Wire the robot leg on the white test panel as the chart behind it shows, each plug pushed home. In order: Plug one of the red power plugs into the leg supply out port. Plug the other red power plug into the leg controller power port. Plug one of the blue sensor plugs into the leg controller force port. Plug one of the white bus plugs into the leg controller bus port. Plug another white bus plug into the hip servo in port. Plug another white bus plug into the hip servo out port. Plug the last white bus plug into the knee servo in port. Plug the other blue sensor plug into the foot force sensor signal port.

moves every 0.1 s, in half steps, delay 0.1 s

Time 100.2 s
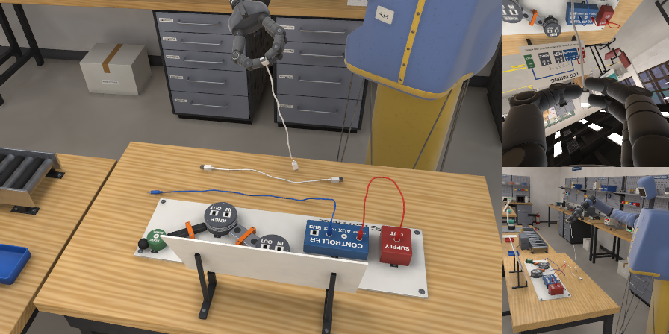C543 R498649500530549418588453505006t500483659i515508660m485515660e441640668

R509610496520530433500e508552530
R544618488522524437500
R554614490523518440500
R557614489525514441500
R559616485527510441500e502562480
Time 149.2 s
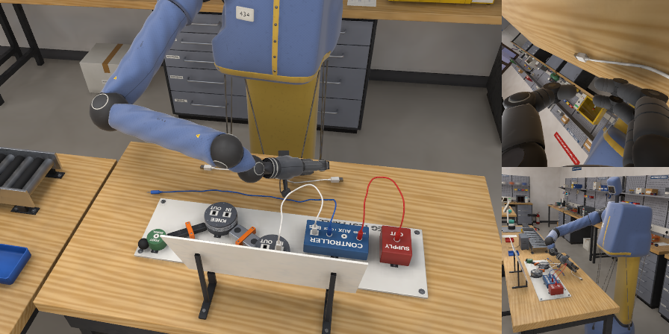C543 R537743504576545547435552555026t500475658i515523660m485524660e383700528

R490502529514514512500
R491500525513510510500
R497500514509506505500
hold
R502498501
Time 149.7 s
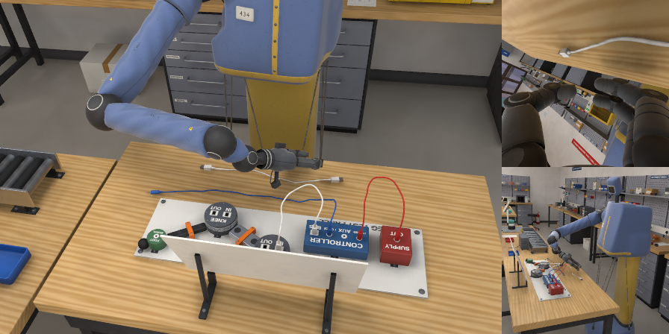C543 R534743510577547544438538569026t500475658i515523660m485524660e377704534

hold
hold
R503498502e493478492
Re487454483
Re485446482
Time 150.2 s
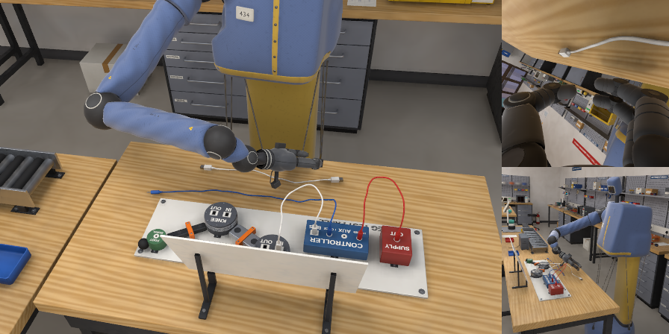C543 R534743510577547544438538569026t500475658i515523660m485524660e376699532

Re485442482
Re488448484
Re490448485
Re493448484
Re492446486
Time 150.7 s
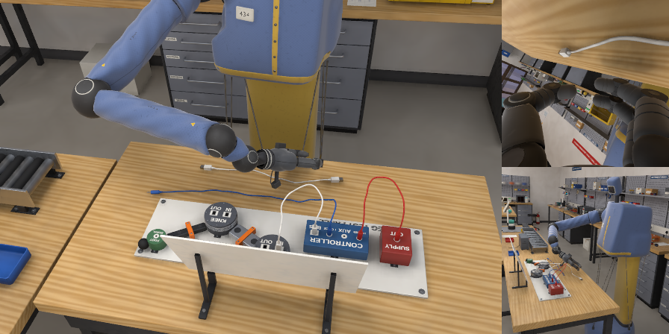C543 R534743510577547544438538569026t500475658i515523660m485524660e373684528

Re496454486
hold
hold
R501500503
hold
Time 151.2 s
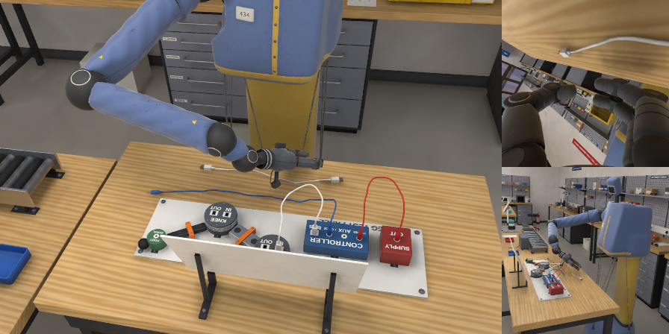C543 R534743510577547544438538569026t500475658i515523660m485524660e373678526

hold
R504490493502508520500t500498500i500502500m500502500
R506482485505518540500
R512478479505526551500
R517480475503532559500
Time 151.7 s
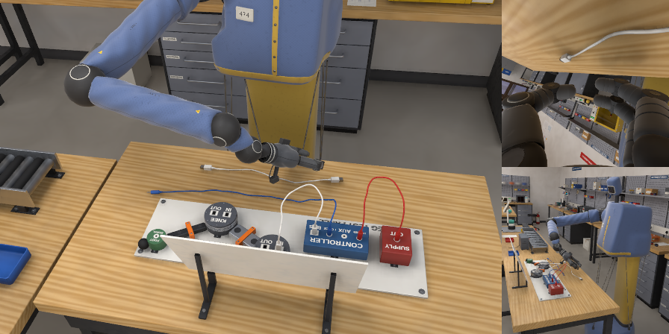C543 R535741507569563537440520577030t500473658i515525660m485525660e377669521

R521486475501538563500
R526498478499542562500e598408441
R528512488496546560500e617416440
R530520496490548557500e630424446
R529524503488548553500
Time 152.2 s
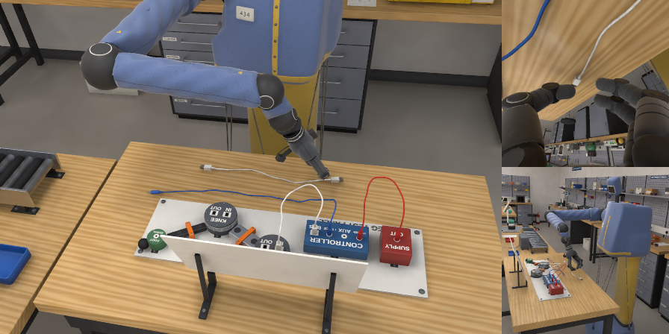C543 R540742502540590517468496595030t500473658i515525660m485525660e397650508

R528526504486548549500
R529534505486534536500
R530538504491518520500
R520526502495508509500
R505508503
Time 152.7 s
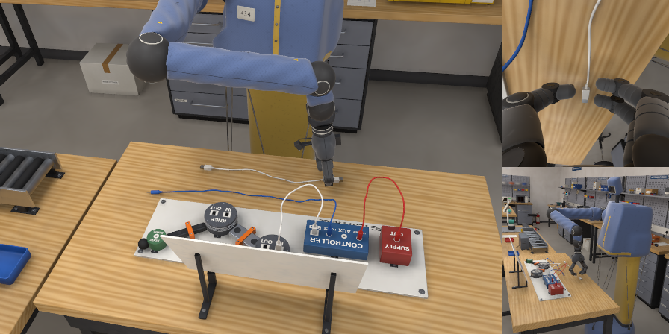C543 R546751502513599500500500600030t500473658i515525660m485525660e430640499

hold
hold
hold
R503502502
R505506503
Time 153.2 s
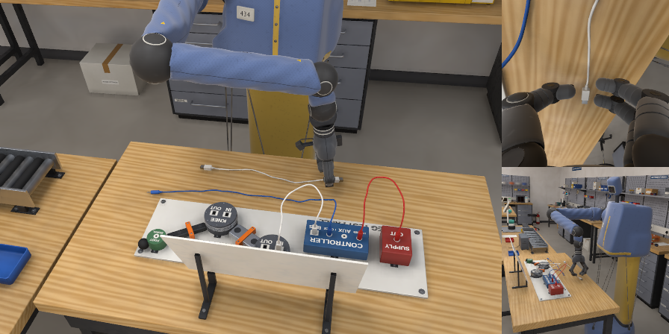C543 R547752502512599500500500600030t500473658i515525660m485525660e433641499

R507508504500502500500
R508506502
R508506502
R507508504
R507508504500502500500
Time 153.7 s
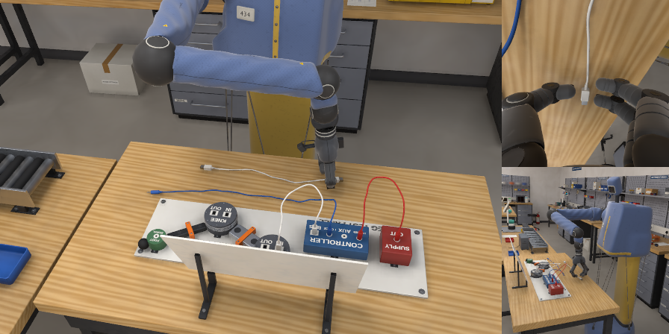C543 R548754502512599500501500600030t500473658i515525660m485525660e434642499

R506508501
R506508501
R508508502
R508506502
R508506502
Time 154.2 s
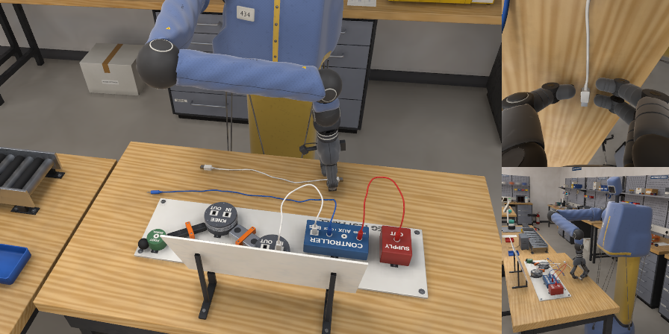C543 R550757502512599500502500600030t500473658i515525660m485525660e436644499

R508508502
R508508502
R499496502i500501501
R497496501
hold
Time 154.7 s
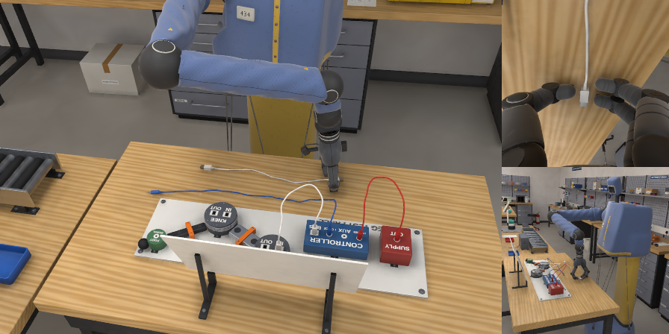C543 R550758502512599500502500600030t500473658i515525660m485525660e437645498

hold
R502498501
hold
Rt500505500i500496500m500495500
Ri500495500
R503498502t500505500m500495500
Rt500503500i500495500m500495500
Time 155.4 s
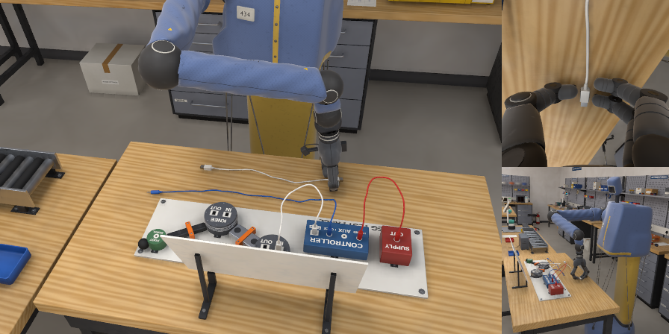C543 R551758502512599500502500600021t500477658i515521660m485521660e437645498

Rt500503500i500495500m500495500
Ri500495500m500495500
Rt500503500i500495500m500495500
Rt500504500i500495500m500495500
R502500501t500499500i500495500m500499500
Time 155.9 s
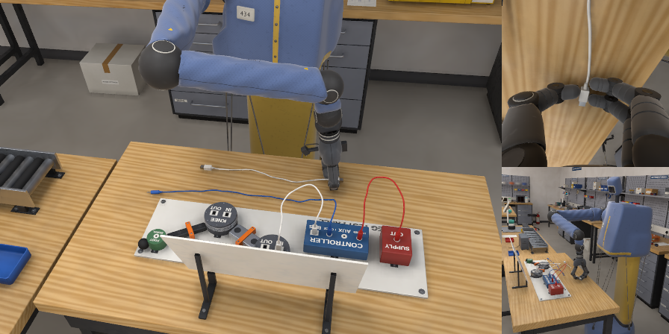C543 R551758502512599500502500600011t500481659i515514660m485515661e437645498

Ri500495500
R502502501i500495500
Ri500495500
Ri500495500
Rt500506498i500498499m500496498
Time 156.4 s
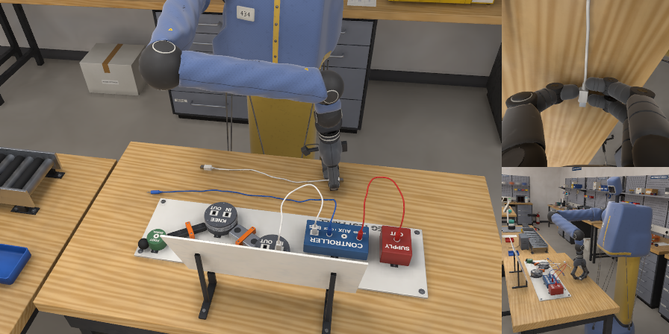C543 R551758502512599500502500600011t500478659i515508660m485515661e437645498

Rt500513494i500493496m500490495
Rt500519490i500489493m500485492
Rt500519490i500487492m500485492
Rm500485492
Rm500484492
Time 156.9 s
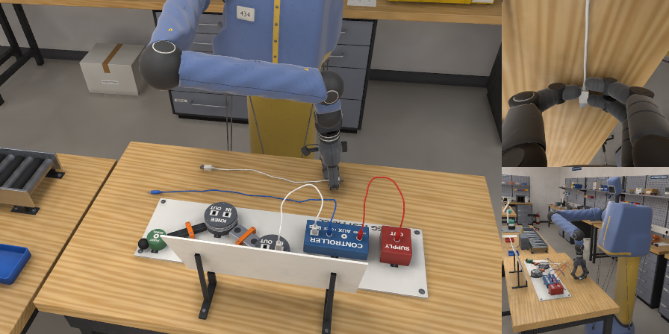C543 R551758502512599500502500600007t500482658i515508659m485514660e437645498

hold
Ri500486492
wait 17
R501468503498502499500
R501438503493508496500e487438502
R500432504483526486500e465428505
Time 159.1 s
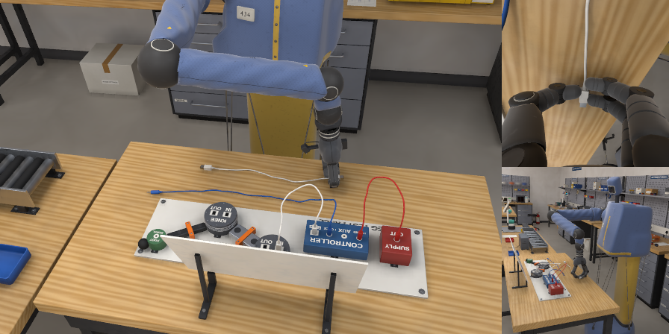C543 R551753502513599498504501600007t500482658i515508659m485514660e437644498

R500438507472544472500e447458509
R500442507470550464500
R501442505470550460500
R505444503471550458500
R509444501475548456500
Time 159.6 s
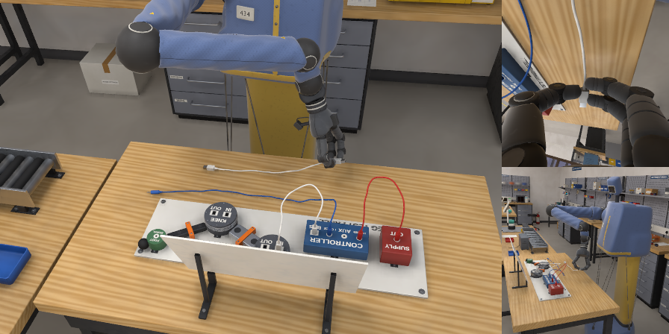C543 R551736502533587464547518586007t500482659i515508659m485514660e425634500

R512442500479546451500
R510440499482546446500e488520500
R506438494486546439500
R501440487492544438500
R491452483497536445500
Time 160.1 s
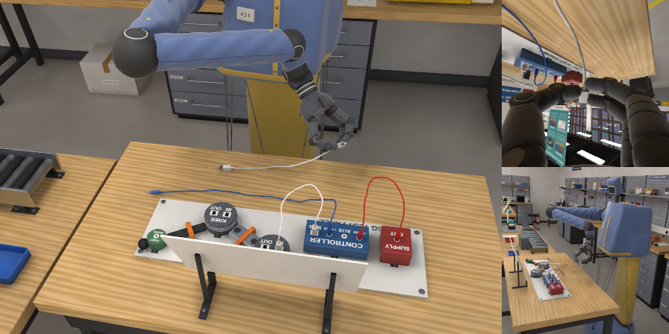C543 R553719500547559435583494555007t500482659i515508659m485514660e422638501

R486466480502528453500
R482478483504522461500e397602535
R484486488504516470500e401588540
R489490491504512477500e414554534
R492492493505508480500e427516532
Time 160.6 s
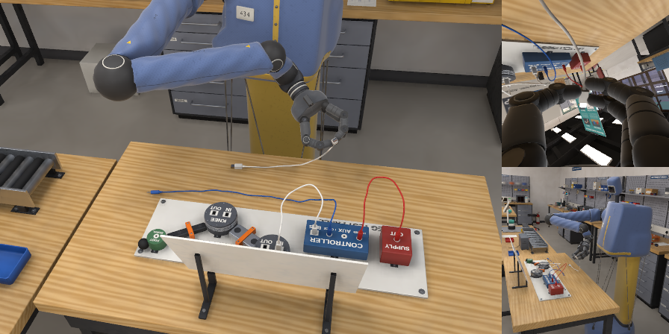C543 R548712494550543425585458533006t500482659i515508659m485514660e400660508

R493492496504506481500e438488524
R490492494504506481500e446478522
R489490491505506482500e454476520
R486492488507508479500e457480519
R480496486510510474500e452494523
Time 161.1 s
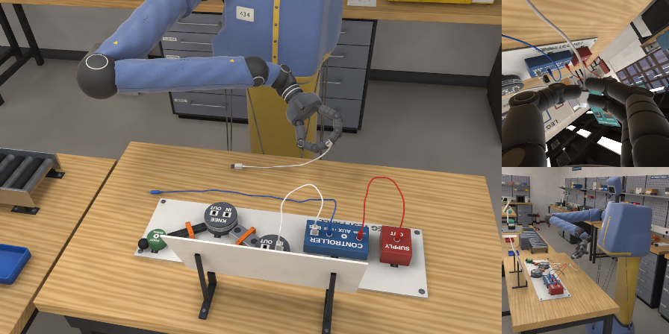C543 R544711492551538423579444524006t500482659i515508659m485514660e390659512

R470500480515512465500e438522536
R457502475522516453500e422548552
R443506467529520445500
R432508461538520439500
R429508459541520436500
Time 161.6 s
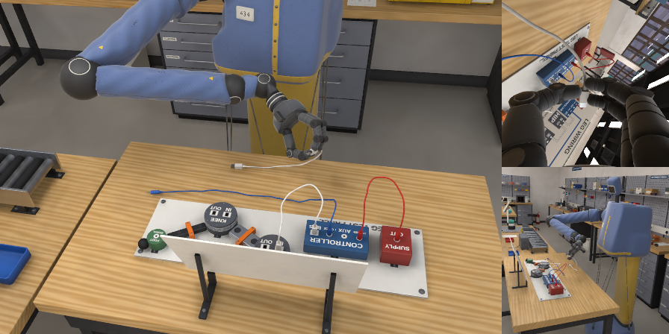C543 R532712485553534423551414497006t500482659i515508659m485514660e373667523

R429508455546518436500
R430508449547516437500
R434508439548512440500
R436508431550510441500e434488566
R442506425549506443500e448488555
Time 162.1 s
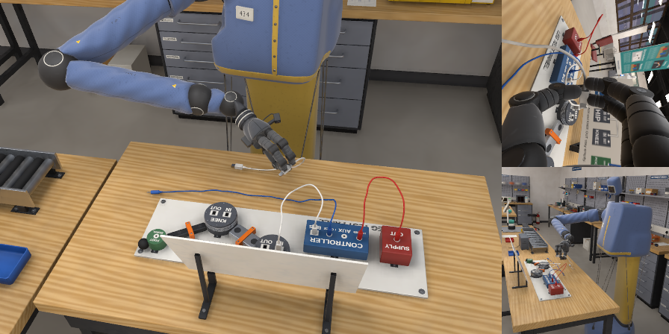C543 R512714471561533428492412453006t500482659i515508659m485514660e350671544

R446506418547500446500e462498545
R452506415541496452500e474506533
R459506419537492456500e485512522
R465506425533488463500e497516510
R466506427529486466500e502522504
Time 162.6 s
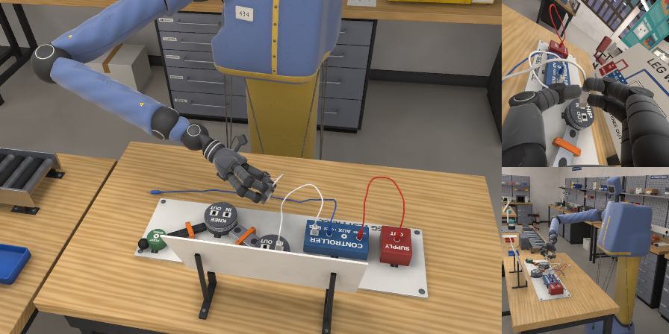C543 R499716449577527442460450423006t500482659i515508659m485514660e341671554

R467506433528484468500e510522494
R468510440526480471500t500519489
R479522449525478473500
R493540459527476474500
R510552474524478479500
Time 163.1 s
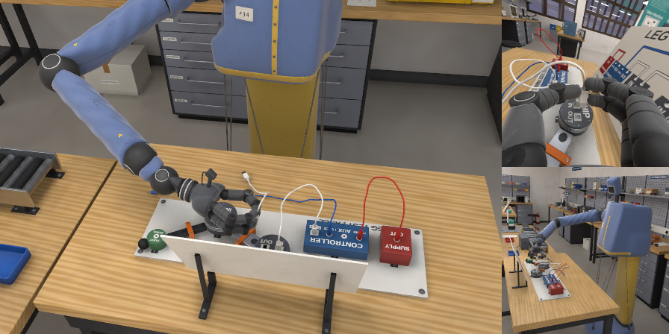C543 R491722432593514467468488406006t500482659i515508659m485514661e348681549

R523556488518482485500e549544466
R523540497509488492500e536528477
R512514500
R503500502
hold
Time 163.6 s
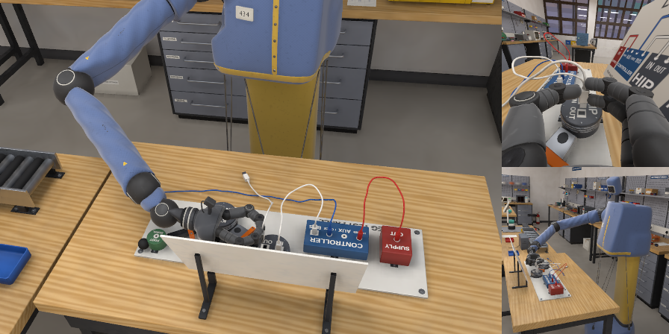C543 R494731430597509477477498403006t500482659i515508659m485514661e355687544

hold
hold
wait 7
R502500501
R502504501
R503506502501502498500
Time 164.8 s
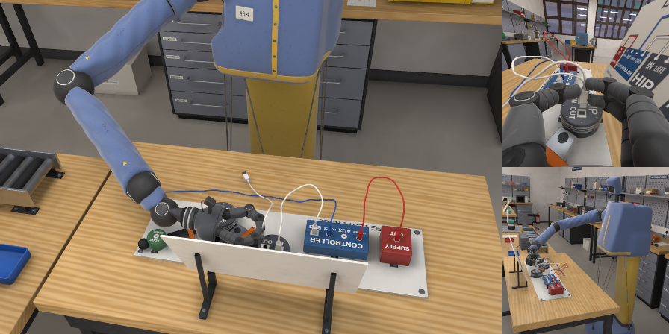C543 R494731430597509477477498403006t500482659i515508659m485514661e355687544

R503508502499502497500
R502510504
R503510502498500499500
R503510502
R503508502499502497500
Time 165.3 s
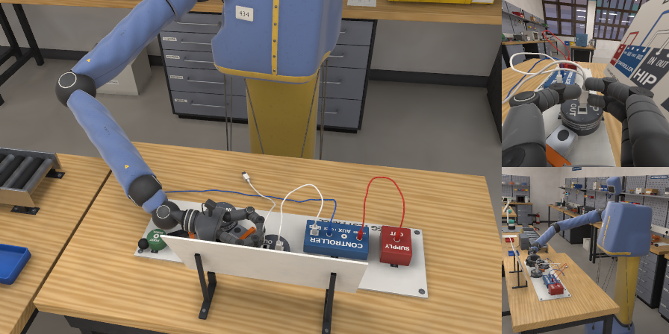C543 R495734430597507476476498403006t500482659i515508659m485514661e356690545

R503508502
R504508500
R508504498
R509504501
R508502502
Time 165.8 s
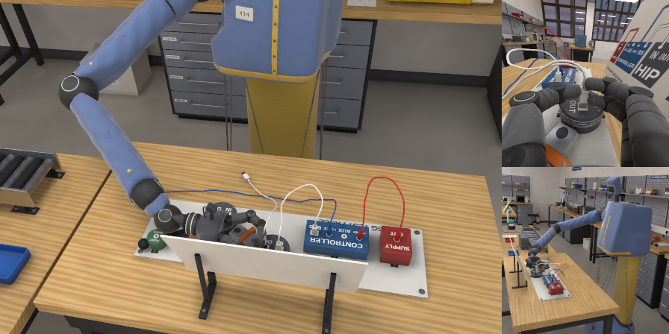C543 R495737430597506475475498403006t500482659i515508659m485514661e357693545

R506500501
R507500500
hold
R506500501
R506502501
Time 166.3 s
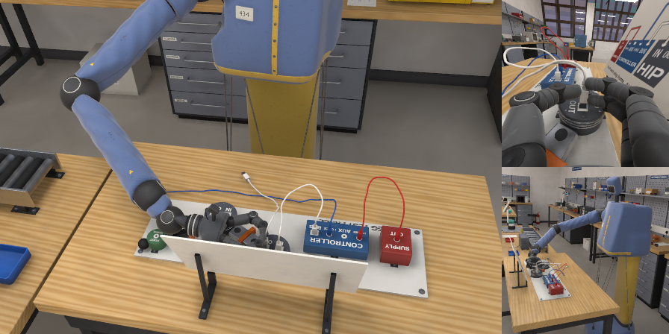C543 R496737429597506475475498403006t500482659i515508659m485514661e358693545

R507502500
R502496501
hold
hold
R503498502
